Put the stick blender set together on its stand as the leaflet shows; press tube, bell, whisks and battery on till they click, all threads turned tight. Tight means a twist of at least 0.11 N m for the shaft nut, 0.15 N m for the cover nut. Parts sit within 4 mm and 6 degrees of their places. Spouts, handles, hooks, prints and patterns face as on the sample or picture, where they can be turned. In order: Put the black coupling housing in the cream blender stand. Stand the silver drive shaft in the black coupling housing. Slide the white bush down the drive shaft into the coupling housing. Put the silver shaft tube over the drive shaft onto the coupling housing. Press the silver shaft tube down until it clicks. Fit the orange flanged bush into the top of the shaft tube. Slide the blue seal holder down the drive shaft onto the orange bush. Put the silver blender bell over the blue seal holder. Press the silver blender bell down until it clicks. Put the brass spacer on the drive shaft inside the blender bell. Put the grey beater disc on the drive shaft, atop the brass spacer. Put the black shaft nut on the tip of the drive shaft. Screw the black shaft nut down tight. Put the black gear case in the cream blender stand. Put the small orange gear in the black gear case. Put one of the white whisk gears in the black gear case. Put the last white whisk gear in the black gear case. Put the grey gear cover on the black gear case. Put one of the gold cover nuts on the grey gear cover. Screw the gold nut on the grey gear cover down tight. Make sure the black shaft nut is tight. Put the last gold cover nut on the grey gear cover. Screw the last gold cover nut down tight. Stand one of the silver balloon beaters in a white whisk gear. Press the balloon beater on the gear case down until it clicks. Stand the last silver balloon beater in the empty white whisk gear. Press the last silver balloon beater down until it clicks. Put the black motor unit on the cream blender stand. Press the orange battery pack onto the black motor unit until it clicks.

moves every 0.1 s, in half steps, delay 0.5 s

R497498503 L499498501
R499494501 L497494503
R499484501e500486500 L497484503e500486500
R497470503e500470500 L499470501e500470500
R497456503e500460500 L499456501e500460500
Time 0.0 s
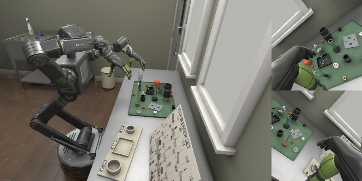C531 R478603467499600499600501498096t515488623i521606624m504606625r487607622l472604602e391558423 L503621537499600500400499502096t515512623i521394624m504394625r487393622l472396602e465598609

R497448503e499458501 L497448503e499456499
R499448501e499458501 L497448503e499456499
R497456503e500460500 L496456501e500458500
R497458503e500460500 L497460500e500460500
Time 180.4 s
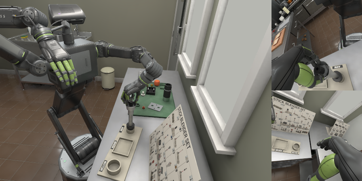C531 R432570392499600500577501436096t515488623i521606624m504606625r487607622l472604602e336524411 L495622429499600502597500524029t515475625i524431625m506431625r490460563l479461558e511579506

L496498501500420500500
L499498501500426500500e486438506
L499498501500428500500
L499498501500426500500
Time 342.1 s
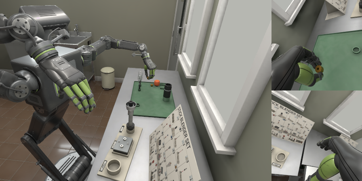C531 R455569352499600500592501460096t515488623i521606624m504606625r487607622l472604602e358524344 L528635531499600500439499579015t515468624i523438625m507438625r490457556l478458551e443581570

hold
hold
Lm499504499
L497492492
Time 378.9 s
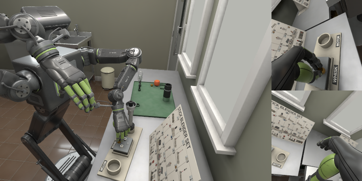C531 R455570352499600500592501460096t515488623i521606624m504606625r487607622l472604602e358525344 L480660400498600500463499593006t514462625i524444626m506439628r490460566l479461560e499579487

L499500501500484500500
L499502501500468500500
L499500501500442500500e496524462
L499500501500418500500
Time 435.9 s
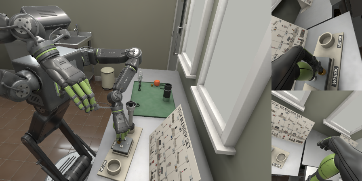C531 R455570352499600500592501460096t515488623i521606624m504606625r487607622l472604602e358524344 L479662400498600500461499592000t515448621i523456623m505451623r490457556l478458551e499578486

L500498503500498500500t502481489i499507497m499509496
L500496503500488500500t501491493i502501499m498503498r500501501l500501501
L499496501500474500500t499510499i505488503m498491502r500502503l501502504e499508484
L499498501500450500500t497526502i503479504m500482503r500503507l501503510
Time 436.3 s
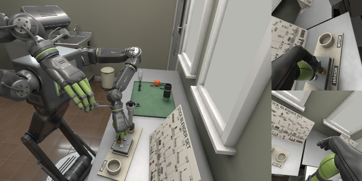C531 R455570352499600500592501460096t515488623i521606624m504606625r487607622l472604602e357524344 L479661400498600500461499592000t515448621i523455623m505450623r490456556l478458550e499577486

L499500501500430500500t497527504i504480504m500482504r500502506e494528455
L497500503500420500500t499520504i502487501m501489502
L499498501501418499500i499495500m502497500r500500502e486524432
L499498501501418499500t501502501i498498499r500500502
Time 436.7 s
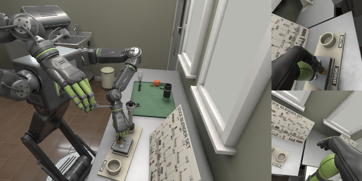C531 R455569352499600500592501460096t515488623i521606624m504606625r487607622l472604602e357524344 L480661400498600500452499588000t515448618i525453624m504449623r490457556l478458551e499578484

L499498501500420497500t501500501i497499499r500500502
L499498501500420500500i498500499r500500502e474534438
L499498501500420500500t501500500r500500502
L499498501500418500500t501500500m501500499
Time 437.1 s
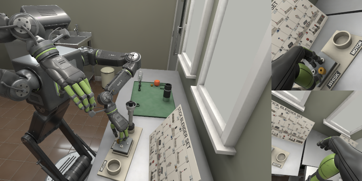C531 R455570352499600500592501460096t515488623i521606624m504606625r487607622l472604602e357524344 L480661400498600500413498548027t512474623i528433627m505432627r490459562l478461559e497584473

L499500501500422500500e473552462
L500500503501442499500t501499501i499500499m501501499r500501501
L500500506501464499500
L499498504500482500500r500500501
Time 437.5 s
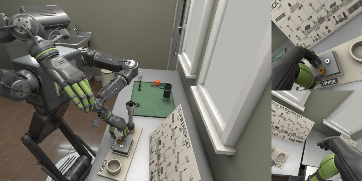C531 R455570352499600500592501460096t515488623i521606624m504606625r487607622l472604602e358524344 L480661399499600500401499489027t513474624i525433626m505432626r490459564l478460559e492591461

hold
hold
hold
L499508501
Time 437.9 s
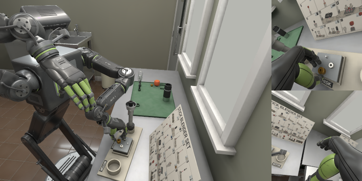C531 R455570352499600500592501460096t515488623i521606624m504606625r487607622l472604602e358524344 L480661399499600500415499447026t514474624i524433625m507432625r490460566l478460559e487599455

L499516501499502499500
L499518501
L500514503e496520501
L500508503e497518503
hold
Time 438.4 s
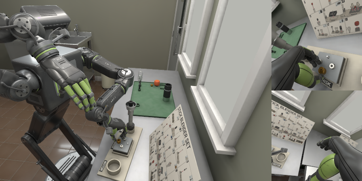C531 R455570352499600500592501460096t515488623i521606624m504606625r487607622l472604602e358524344 L480661399499600500416499445025t514473624i524433625m507433625r490460566l478460559e487600454

hold
Lt501495500i500504500m500505500
hold
Lt500495500i500504500m500505500
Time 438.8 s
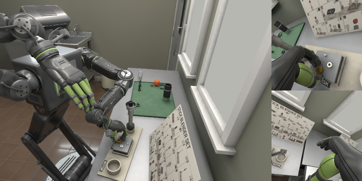C531 R455570352499600500592501460096t515488623i521606624m504606625r487607622l472604602e358524344 L480665399499600500416499446025t514473624i524433625m507433625r490460566l478460559e487603455

Lt500500499i500504500m500505500
Lt500501500i500504500m499500500
Li500504500
Lt500499500i500499500m500502499
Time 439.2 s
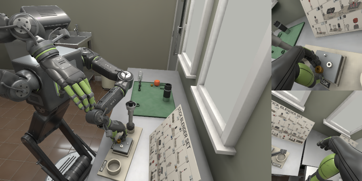C531 R455570352499600500592501460096t515488623i521606624m504606625r487607622l472604602e358524344 L480665399499600500416499446019t515470625i524436625m507436625r490460566l478460559e487603455

Lt501494498i499502499m500505498r500500499
Lt501491498i499503499r500500497l501500497
Lt500493498
L497498503500502500500t500493498m500505498r500500497
L497500503500508500500t500492498i499504499m500506498r500500497l501499498
L499502501500518500500l501499498e503506508
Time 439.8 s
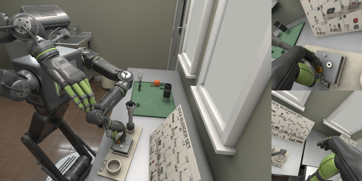C531 R455570352499600500592501460096t515488623i521606624m504606625r487607622l472604602e358524344 L480665399499600500416499446017t515470624i524439625m506438625r490460566l478460559e487603455

L499502504500532500500t500491498i499505498m500507498r500500497l500500498e507510518
L499502504500544500500t500489497i499506498r500500497l500500498
L497502503500550500500t499487497i499507498l500500498
L499502501500552500500t498488496r500499497l500499498
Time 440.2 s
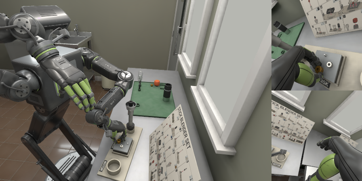C531 R455570352499600500592501460096t515488623i521606624m504606625r487607622l472604602e358524344 L480665399499600500415499448015t515469624i523439625m506438625r490460562l479460556e487603455

L499502501500552500500t496488496l500499498
L499502501499550501500
L499500499499552501500
L499500499500552500500i499509497m500502499r500499499
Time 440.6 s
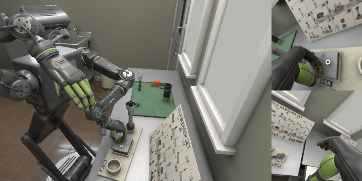C531 R455570352499600500592501460096t515488623i521606624m504606625r487607622l472604602e358524344 L480665400500600500403500475014t518469624i523438625m506440625r490460559l479460553e489602460

L499500499500552500500e516476535
L497500497499550501500t492489497r500499499
L497498497499540501500
L497498497497528500500t489489496m501499501r499498499
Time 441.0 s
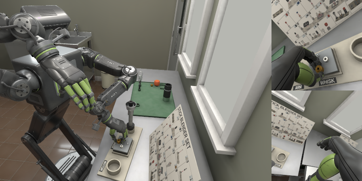C531 R455570352499600500592501460096t515488623i521606624m504606625r487607622l472604602e358524344 L480665400499600500401499512013t519468624i523438626m506443624r490459557l478459551e493598467

Lt491487496i499511497
L494498497500506500500t498488497i499511497
hold
Lt501488496i498512496m500499501
